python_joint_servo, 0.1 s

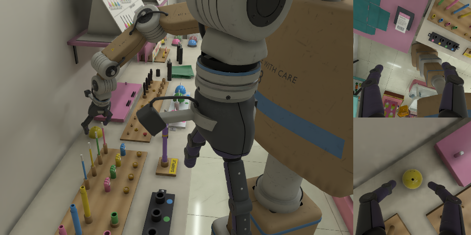R joints 78 44 -124 58 -45 -9 -97, 454 -550 44, 19 -32 -93, -87 -50 0, 70, tips 0 -44 146, 0 43 146. L joints 135 29 -107 111 -83 38 -102, 342 224 409, 0 0 -100, 0 -100 0, 126, tips 0 75 146, 0 -74 147. Torso joints 626. Base. Camera 471 448 677, -29 -81 -52, -95 32 3
right.servo_j([1.363, 0.761, -2.170, 1.020, -0.787, -0.158, -1.698])
right.gripper.move(0.070)
right.move_thumb(0.000, -0.044, 0.146)
right.move_index(0.000, 0.043, 0.146)
left.servo_j([2.360, 0.514, -1.865, 1.930, -1.446, 0.669, -1.786])
left.gripper.move(0.126)
left.move_thumb(0.000, 0.075, 0.146)
left.move_index(0.000, -0.074, 0.147)
torso.move(0.626)
base.move(0.000, 0.000, 0.000)

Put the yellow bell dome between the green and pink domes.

right.servo_j([1.273, 0.730, -2.098, 0.897, -0.760, -0.142, -1.771])
right.gripper.move(0.071)
right.move_index(0.000, 0.043, 0.147)
left.servo_j([2.361, 0.514, -1.865, 1.929, -1.447, 0.670, -1.786])
